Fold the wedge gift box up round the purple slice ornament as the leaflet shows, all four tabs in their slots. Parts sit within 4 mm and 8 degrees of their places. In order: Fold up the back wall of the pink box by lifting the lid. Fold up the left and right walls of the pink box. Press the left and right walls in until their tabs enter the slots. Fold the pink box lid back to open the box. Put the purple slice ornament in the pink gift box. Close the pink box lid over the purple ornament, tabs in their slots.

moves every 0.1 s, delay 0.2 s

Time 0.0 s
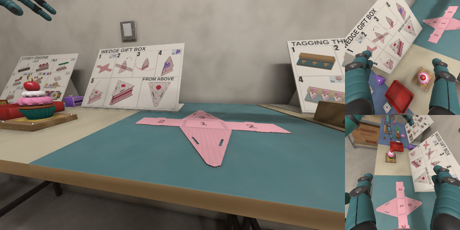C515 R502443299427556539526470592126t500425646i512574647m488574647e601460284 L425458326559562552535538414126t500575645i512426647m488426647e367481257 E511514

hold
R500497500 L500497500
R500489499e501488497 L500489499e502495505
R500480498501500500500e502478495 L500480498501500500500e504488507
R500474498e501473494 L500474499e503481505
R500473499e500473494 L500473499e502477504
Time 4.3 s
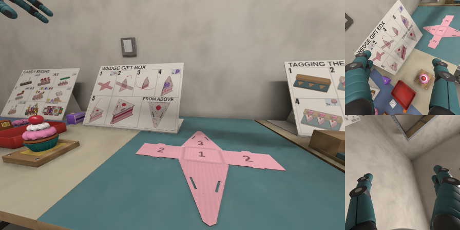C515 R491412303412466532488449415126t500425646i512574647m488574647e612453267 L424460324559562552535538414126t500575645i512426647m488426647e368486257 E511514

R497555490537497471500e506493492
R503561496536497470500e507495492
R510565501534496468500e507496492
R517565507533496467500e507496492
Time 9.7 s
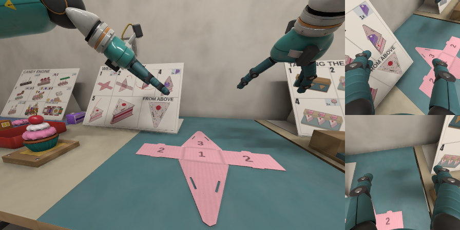C515 R576500333520568570596501472126t500425646i512574647m488574647e624446250 L492500339565559548542524413126t500575645i512426647m488426647e386483285 E511514

L514511489499503499500e504496505
L511509491499503499500e504497504
L508507493e503497503
L505505495499501499500e503497502
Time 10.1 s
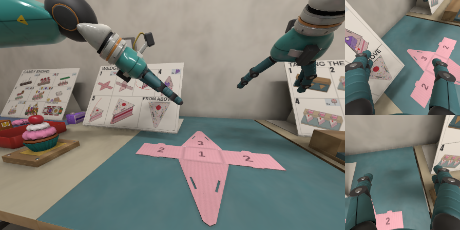C515 R576500333520568570596501472126t500425646i512574647m488574647e624446250 L500506334568559543539521410126t500575645i512426647m488426647e389481288 E511514

L502502498
hold
L500500500
hold
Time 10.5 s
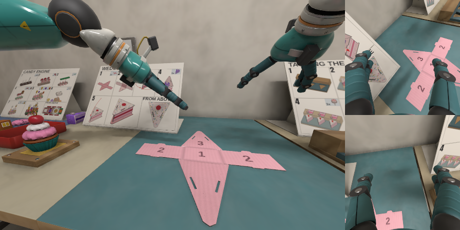C515 R576500333520568570596501472126t500425646i512574647m488574647e624446250 L503508331570558541537520409126t500575645i512426647m488426647e390480289 E511514

hold
E493502
E471510
E442520
E421527
E421527
E443519
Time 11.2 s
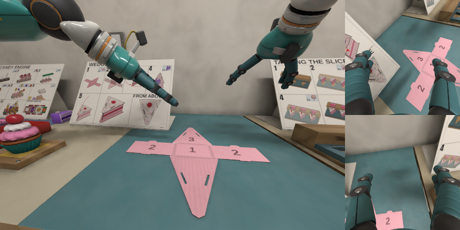C517 R564499339513568572598501481126t500425646i512574647m488574647e621445262 L492507331565558548546520414126t500575645i512426647m488426647e384479277 E505516

hold
hold
hold
hold
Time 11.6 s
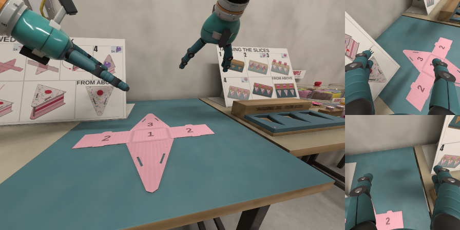C522 R530497352493568573600501509126t500425646i512574647m488574647e606443293 L463504324550558564568520429126t500575645i512426647m488426647e374476242 E489522

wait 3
Lt500488505i500507503m500507503
Lt500456511i500522508m500522508
Lt500424505i500545510m500545510
Lt500406484i500554506m500554506
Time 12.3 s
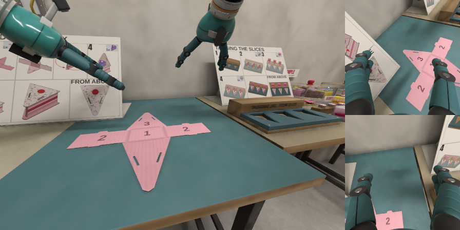C522 R528496352492568573599501510126t500425646i512574647m488574647e605442295 L462504323549558565569520430126t500573647i512427647m488427647e373476241 E488522

Lt500426475i500540502m500540502
Lt500458478i500521500m500521500
Li500509499m500509499
Lt500485489i500510499m500510499
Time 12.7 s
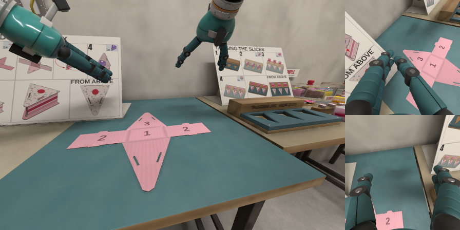C522 R528496352492568573599501510126t500425646i512574647m488574647e605442295 L462504323549558565569520430000t500480644i512476657m488476657e373476241 E488522

Lt500484489i500509499m500509499
Lt500485488
Lt500486489
hold
Lt500485488
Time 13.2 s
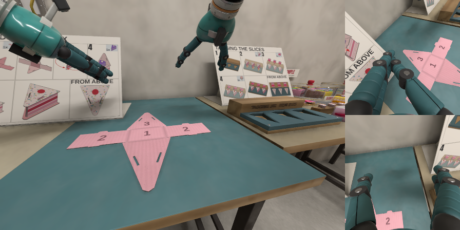C522 R528496352492568573599501510126t500425646i512574647m488574647e605442295 L462504323549558565569520430000t500478643i512475658m488475658e373476241 E488522

hold
Lt500485487i500508500m500508500
hold
Li500507500m500507500
Rt500502500i500498500m500498500 Lt500486487i500509499m500509499
R500501501t500511500i500489500m500489500 Li500511499m500511499
R500502502t500512500i500488500m500488500 Lt500485487i500512499m500512499
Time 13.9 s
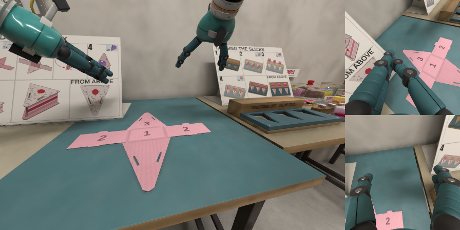C522 R528496352492568573599501510126t500425646i512574647m488574647e605442295 L462504323549558565569520430000t500478642i512473658m488473658e373476241 E488522

R500502502t500510499i500489499m500489499 Lt500481483i500512499m500512499
Rt500507499i500490499m500490499 Lt500482484
Rt500506500i500489500m500489500 Lt500484486
Rt500506500i500488500m500488500 Lt500483484i500510499m500510499
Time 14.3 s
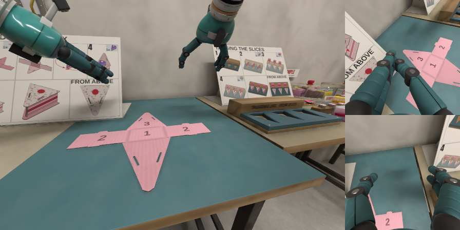C522 R528497353492568573599501510107t500437646i512561647m488561647e605443295 L462504323549558565569520430000t500480643i512477658m488477658e373476241 E488522

Rt500506500i500487498m500487498 Lt500484485
Rt500508500i500488494m500488494 Lt500482483i500509499m500509499 B499499502
Rt500508500i500487487m500487487 Lt500483484 B495495509
Rt500509499i500488486m500488486 Lt500482483 B489488522
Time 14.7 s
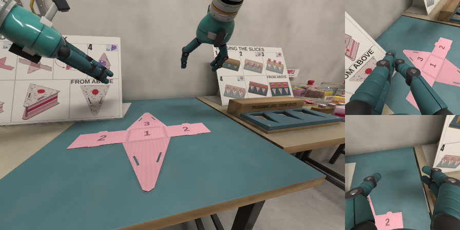C522 R528497353492568573599501510085t500445646i512547646m488547646e605443295 L462504323549558565569520430000t500480642i512477658m488477658e373476241 E488522

Rt500509495i500491490m500491490 Lt500483483 B483480536
Rt500509492i500497496m500497496 Lt500483484 B478473547
Rt500510488i500498499m500498499 Lt500483484 B474468555
Rt500511491 Lt500483483i500508499m500508499 B473466559
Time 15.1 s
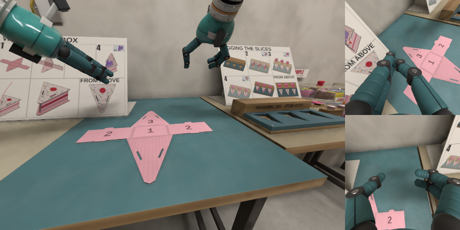C522 R528497353492568573599501510058t500455644i512531632m488531632e605443295 L462504323549558565569520430000t500481642i512477658m488477658e374476241 E488522

Rt500509499i500495499m500495499 B473467558
Rt500497503i500499500m500499500 Lt500483483 B474469555
Rt500499497i500501500m500501500 Lt500482482 B477473548
Rt500501494 Lt500483483 B482478538
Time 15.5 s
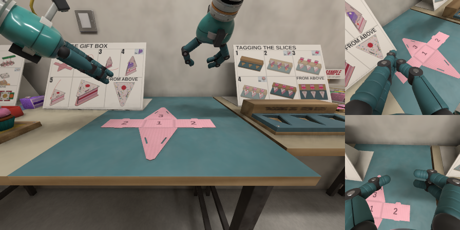C522 R528497353492568573599501510043t500468633i512528631m488528631e605443295 L462504323549558565569520430000t500482642i512478658m488478658e373476241 E488522

Lt500482483 B489486526
Rt500503499i500497499m500497499 Lt500482483 B495494512
Rt500498501i500500501m500500501 Lt500481482
Rt500501499i500501500m500501500
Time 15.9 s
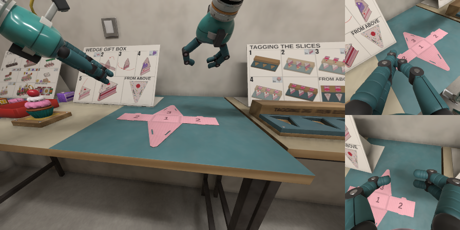C522 R528497353492568573599501510043t500469630i512529630m488529630e604443295 L462504323549558565569520430000t500484641i512479658m488479658e373476241 E488522

Rt500501499 Lt500481483
Ri500501500m500501500
Lt500482482
Lt500483483
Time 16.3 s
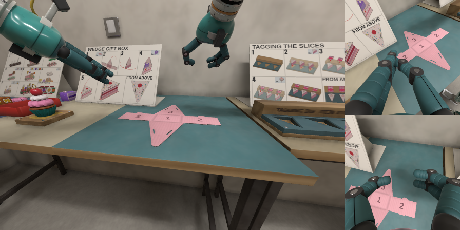C522 R528497353492568573599501510043t500469630i512529631m488529631e605443295 L462504323549558565569520430000t500483641i512480658m488480658e373476241 E488522

Lt500482483
Lt500483483
Lt500484484
hold
R499502501499500500500 L502502499500501500500
R498504502497501500500 L505504497501503501500
R495508505494502500500 L509507493502506502500
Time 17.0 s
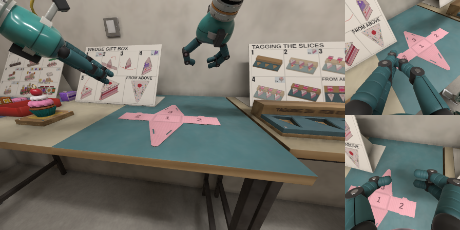C522 R528497353492568573599501510042t500470629i512529631m488529631e605443295 L462504323549558565569520430000t500484641i512480657m488480657e373476241 E488522

R493511507491503500500 L514510490504509502500t500483485
R492516510488504500500 L519515488505511503500
R490519512485504500500 L523517485505514503500
R489521512484504500500 L525518484505515503500t500481483
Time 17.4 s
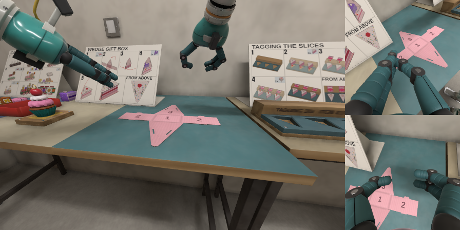C522 R527500355494574567600502507042t500470629i512529631m488529631e602443297 L466507321553557563562524426000t500484641i512480657m488480657e374478241 E488522

R488521512484505500500 L525519484506515504500t500483484
R489521512484505500500 L525519483506515504500t500481483
R489521513485505500500 L525519483506516504500
R489522513485505501500 L525519483506516504500
